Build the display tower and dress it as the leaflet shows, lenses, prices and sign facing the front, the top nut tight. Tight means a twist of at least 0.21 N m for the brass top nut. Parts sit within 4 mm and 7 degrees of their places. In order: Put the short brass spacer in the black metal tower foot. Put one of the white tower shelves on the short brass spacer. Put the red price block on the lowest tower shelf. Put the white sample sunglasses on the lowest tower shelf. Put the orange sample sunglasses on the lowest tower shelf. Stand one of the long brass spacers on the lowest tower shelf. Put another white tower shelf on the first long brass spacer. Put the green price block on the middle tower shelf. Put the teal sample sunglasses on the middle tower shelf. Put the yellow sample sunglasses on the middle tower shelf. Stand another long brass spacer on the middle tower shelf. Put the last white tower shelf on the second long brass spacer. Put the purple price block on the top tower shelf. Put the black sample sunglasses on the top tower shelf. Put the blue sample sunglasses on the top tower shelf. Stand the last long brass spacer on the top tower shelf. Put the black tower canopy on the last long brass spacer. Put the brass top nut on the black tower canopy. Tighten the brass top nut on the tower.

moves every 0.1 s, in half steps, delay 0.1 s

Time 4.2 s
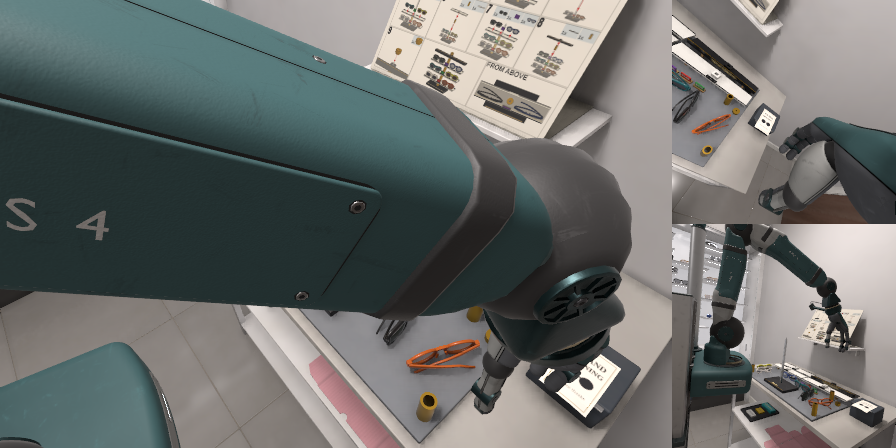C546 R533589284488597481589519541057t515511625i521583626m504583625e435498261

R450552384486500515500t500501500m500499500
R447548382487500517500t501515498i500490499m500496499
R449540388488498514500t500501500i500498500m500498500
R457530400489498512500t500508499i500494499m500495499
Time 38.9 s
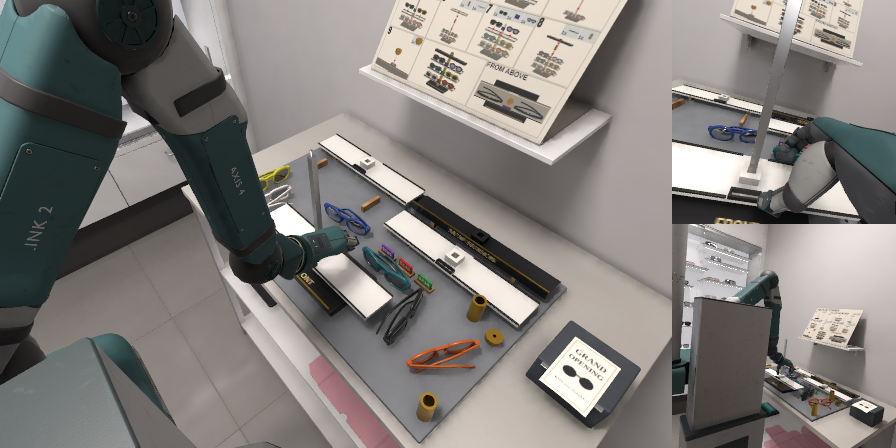C546 R487650379495589545592487537062t515508625i521586626m504585625e454522330

Rt500483499i495514499m501462461
Rt500484498i495513497m502473456
Rm502490471
hold
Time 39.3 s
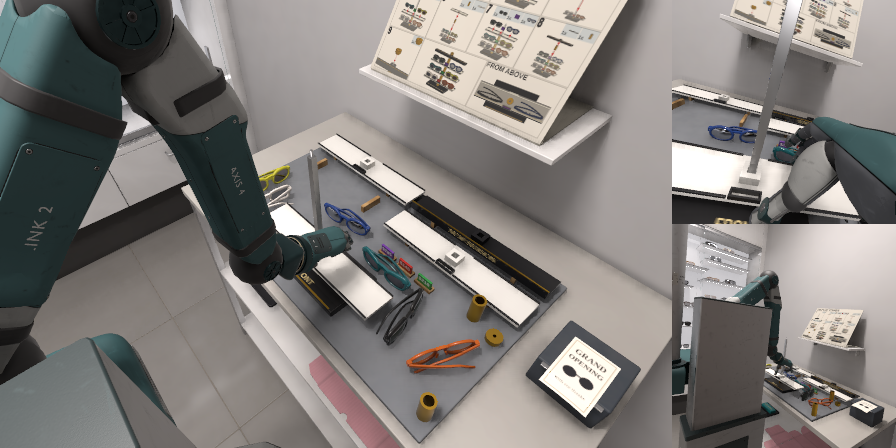C546 R487650379495589545592487537068t515490623i516603624m506545583e454522330

Ri500502500m500499495
hold
hold
hold
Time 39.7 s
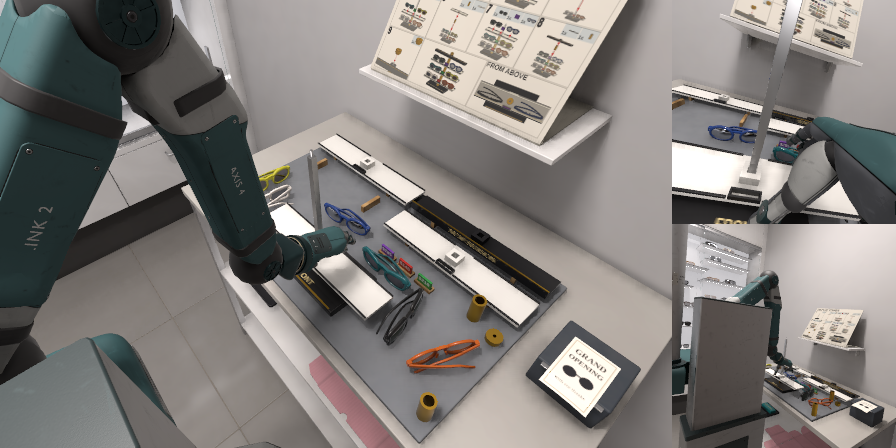C546 R487650379495589545592487537072t515488623i515606623m506543575e454522330

R518502496491498499500t500514502i500492502
R538504494480496498500t500518502i500488502
R562506491470490497500i500487501
R582508488460486498500t500511500i500488500
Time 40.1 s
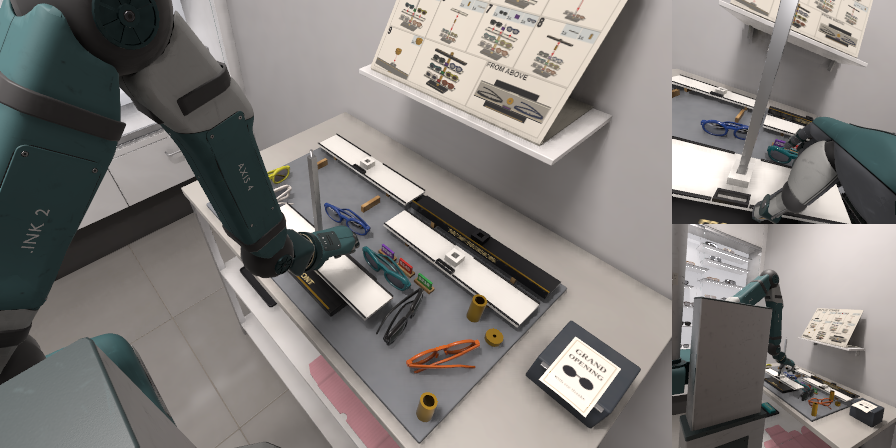C546 R492651377495593536591490540053t515501625i515596626m506543574e454521328

R602510490451478503500t500511500i500489500
R613514497446470507500t500513500i500488500
R612518514447462513500t500511500i500489500
R603520532450458520500t500509500i500488500
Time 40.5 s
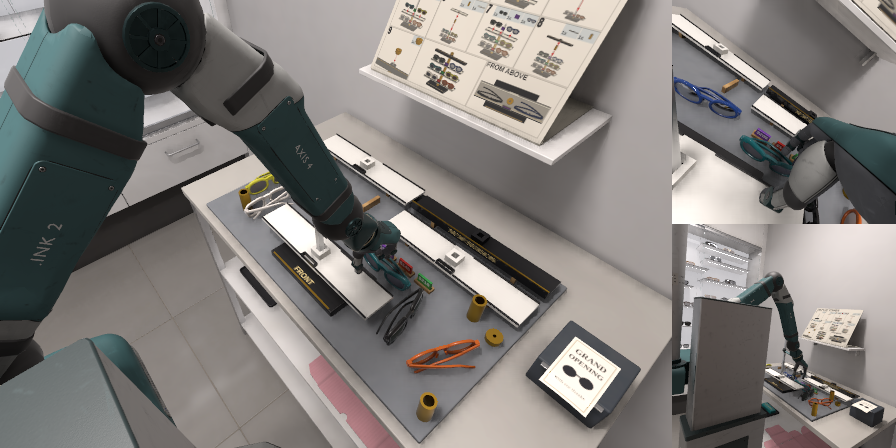C546 R514654375488599499582511557033t515515625i515581626m506543574e460524325

R582520541459460522500t500508500i500488500
R563518540469466521500t500509500i500488500
R543512530480476515500t500509500i500494500
R527508519489484510500t500504500i500495500
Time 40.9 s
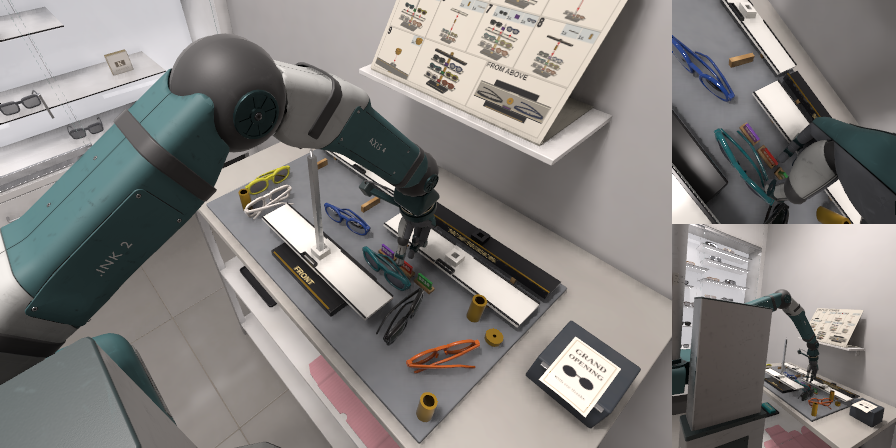C546 R530658382477591466560541569015t515525625i516567626m506543574e472542333

R513504508495492504500t500501499
R506500504498496501500t500506498i500492498m500500499
Rt500501500i500498500m500501500
Rt500506499i500494498m500500499
